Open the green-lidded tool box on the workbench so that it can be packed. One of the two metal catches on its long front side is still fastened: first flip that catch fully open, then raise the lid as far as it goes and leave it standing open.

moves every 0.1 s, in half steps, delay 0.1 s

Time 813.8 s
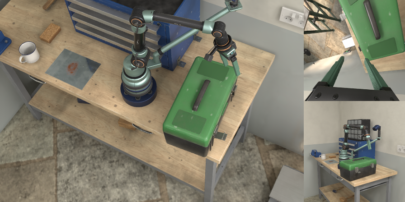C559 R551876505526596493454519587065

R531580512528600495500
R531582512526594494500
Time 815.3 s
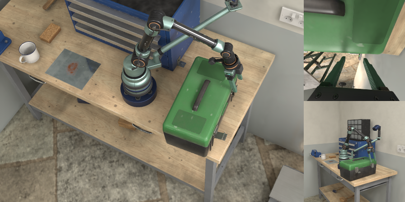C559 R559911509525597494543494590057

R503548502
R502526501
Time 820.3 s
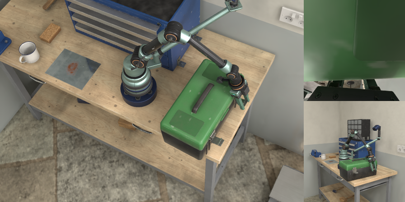C559 R568931495529595491557490581034

R511500481504520498500
R509500480505520496500
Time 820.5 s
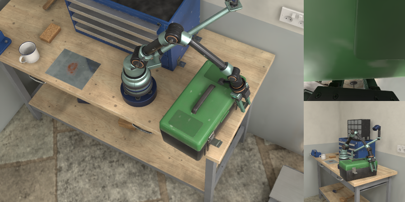C559 R568931490528595490563489577034

R510500482505518496500
R510502482505518496500
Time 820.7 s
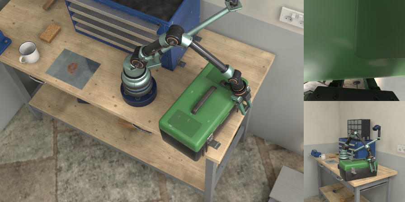C559 R569931488528595490566489574034

R508502481503518495500
R508504481503518495500
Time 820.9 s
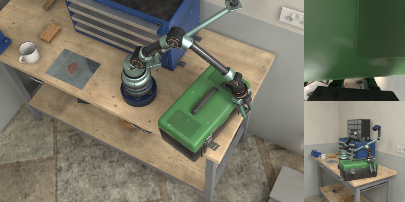C559 R569931484528595489570488571034

R507504480503520495500
R507506483505520496500
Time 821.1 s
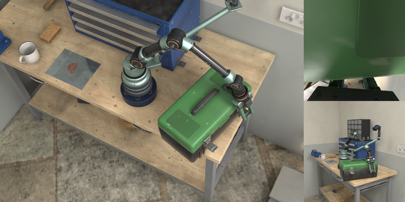C559 R569931481528595488573487567034

R507506490504516498500
hold
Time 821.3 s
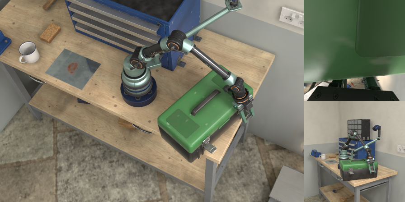C559 R570931478527595488577486562034

R505506511
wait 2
R505506511501504498517
hold
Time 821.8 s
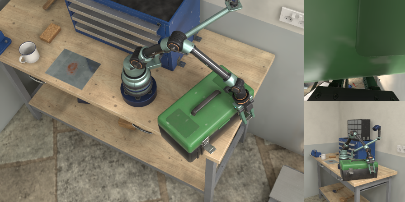C559 R570931477527595487578486562034

hold
hold
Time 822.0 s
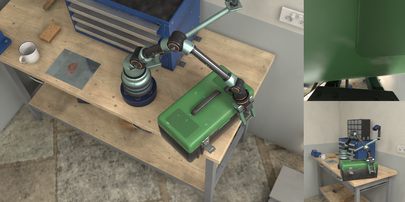C559 R570931477527595488578486561051

R499490502500500500503
R489470492499500502500
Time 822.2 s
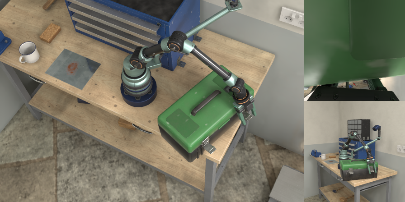C559 R570931478528595488578485560051

R472456473504498512511
R452456457511492532500
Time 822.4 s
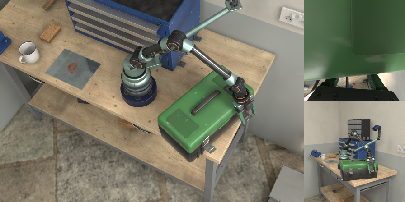C559 R569929477527595488578486561054

R439464447519488545511
R432476447526486550500
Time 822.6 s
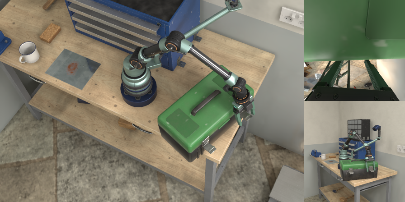C559 R565924473517598491578492562065

R433486453530486548503
R437494461530486541500
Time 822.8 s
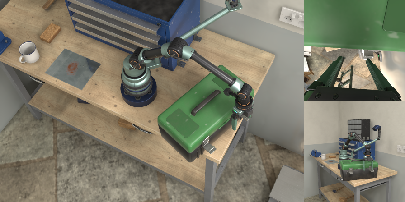C559 R558921467499600501576500566076

R441498466532488535500
R450508474528492527500
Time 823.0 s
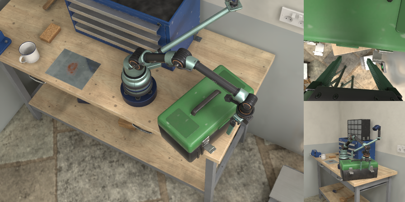C559 R551920463483598511572504570079

R457518484522494521500
R473516493515496513500
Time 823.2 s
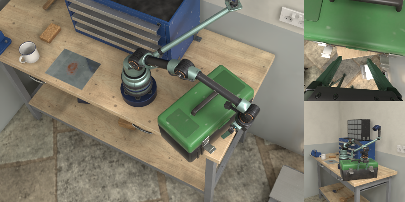C559 R546921459473594521569504572079

R491508499
hold
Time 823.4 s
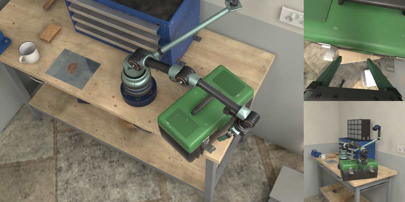C559 R542923458467591526567503574079

hold
R495510507500498497500
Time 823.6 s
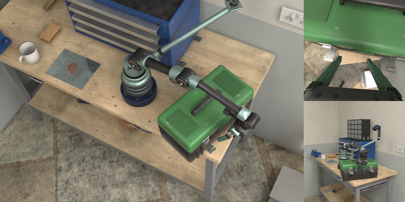C559 R542923458467591526567503574079

R488518511498496496500
R484516513
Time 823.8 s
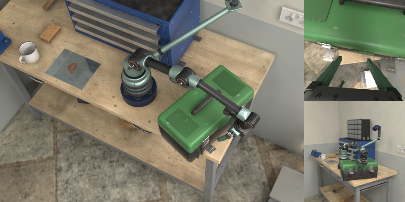C559 R542924459467591526567503574079

R486508512
R491494509
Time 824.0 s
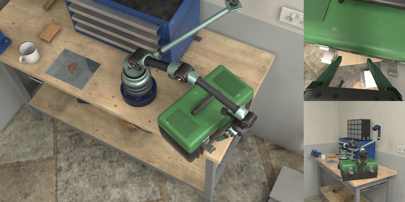C559 R540926460468591525566502575079

R497478505
R499466502
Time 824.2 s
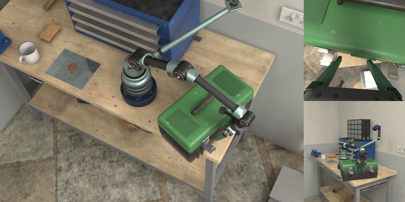C559 R539925461468591525566503575079

R498456503
R494444505
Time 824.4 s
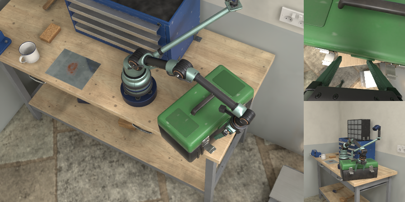C559 R539922461468592525566503575079

R490436508503498502500
R485426514505500506500
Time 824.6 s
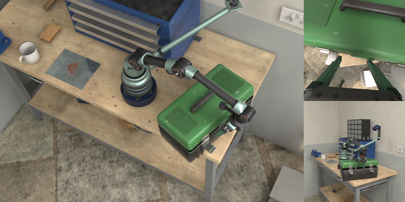C559 R538917462468592525566503575079

R479418522508500513500
R472412529512502518500
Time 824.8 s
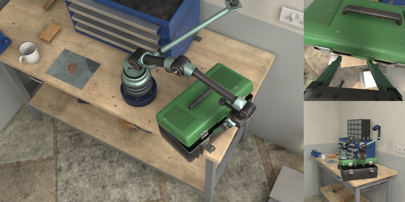C559 R537909463467591526566503575079

R466412535512502521500
R461414541506506519500
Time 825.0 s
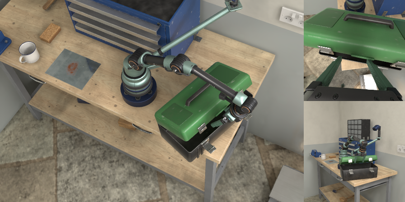C559 R535900466461587530567504575079

R458420546498514516500
R455430547487528518500
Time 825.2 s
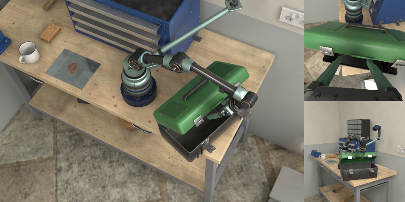C559 R531891470456584533568507573079

R455442547476542520500
R462454544468552524500
